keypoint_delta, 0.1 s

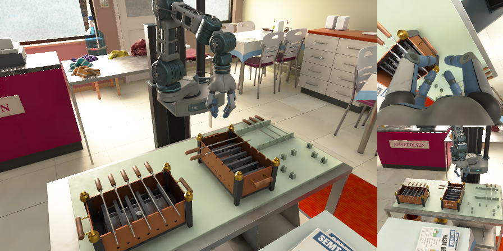R 113 429 878, 0 100 -1, 83 1 56, 35, tips 0 -27 157, 27 0 158, 0 27 157, -27 0 157. Base. Camera 623, -2 49 87, 100 3 0

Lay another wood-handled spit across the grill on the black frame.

R541501552496501515507500492t500500501i500500500m500500500r500500500 B500500500
